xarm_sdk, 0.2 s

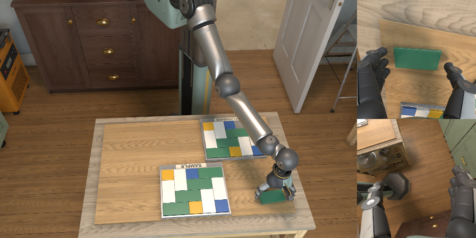R 317 -374 1332, 40 45 -80, 74 -67 -1, 126, tips 0 -75 145, 23 74 147, 0 74 147, -23 74 147. L 103 861 889, -2 0 -100, 92 -40 -2, 110, tips 0 65 145, 23 -62 147, 0 -63 147, -23 -62 147. Base. Camera 768 1213 2063, -36 -56 -75, -84 54 0
right.set_servo_cartesian([316.6, -373.8, 1332.4, -179.3, -37.1, 47.7])
right.set_gripper_position(850)
right.move_thumb(0.0, -75.3, 145.1)
right.move_index(23.0, 73.6, 146.7)
right.move_middle(0.0, 73.6, 146.7)
right.move_ring(-23.0, 73.6, 146.7)
left.set_servo_cartesian([103.1, 861.5, 888.7, -178.9, 0.3, 66.5])
left.set_gripper_position(743)
left.move_thumb(0.0, 65.0, 145.4)
left.move_index(23.0, -62.4, 147.0)
left.move_middle(0.0, -62.9, 147.1)
left.move_ring(-23.0, -62.3, 147.2)
base.move(0.0, 0.0, 0.0)

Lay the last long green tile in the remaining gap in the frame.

right.set_servo_cartesian([316.7, -373.8, 1332.5, -179.3, -37.2, 47.7])
left.set_servo_cartesian([102.5, 860.3, 875.8, -178.9, 0.3, 67.0])
left.set_gripper_position(746)
left.move_thumb(0.0, 65.1, 145.4)
left.move_index(23.0, -62.7, 147.0)
left.move_middle(0.0, -63.3, 147.1)
left.move_ring(-23.0, -62.7, 147.1)
base.move(-0.1, 0.1, 0.0)
